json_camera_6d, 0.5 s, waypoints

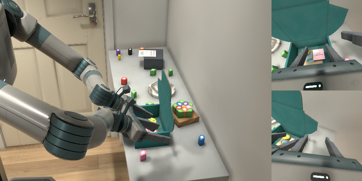R 96 161 1280, 77 25 58, 41 50 -76, 76. L 65 133 1424, 78 45 43, 14 56 -82, 76. Base. Camera 1777, 0 -83 -56
{"right": {"position": [0.096, 0.161, 1.280], "rotation": [0.487, -0.825, -0.286, 0.408, 0.504, -0.761], "gripper": 0.076}, "left": {"position": [0.065, 0.133, 1.424], "rotation": [0.607, -0.699, -0.377, 0.135, 0.558, -0.819], "gripper": 0.076}, "base": [0.000, 0.000, 0.000]}

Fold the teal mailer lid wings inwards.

{"right": {"position": [0.102, 0.151, 1.293], "rotation": [0.440, -0.895, -0.071, 0.710, 0.395, -0.583], "gripper": 0.076}, "left": {"position": [0.047, 0.037, 1.489], "rotation": [0.610, -0.563, -0.558, -0.224, 0.553, -0.803], "gripper": 0.076}, "base": [0.000, 0.000, 0.000]}
